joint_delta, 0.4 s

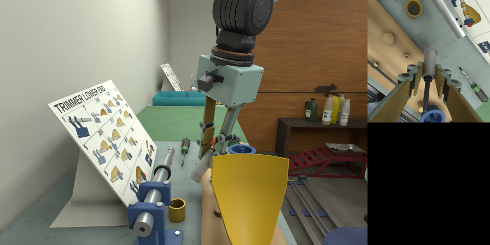R joints -29 46 93 -21 40 3, 815 350 100, 15 -18 -97, 65 -72 24, 29. Torso joints 147. Base. Camera 833 904 347, 9 -96 -28, -100 -9 -1

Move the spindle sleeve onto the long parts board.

R540499484683521585489
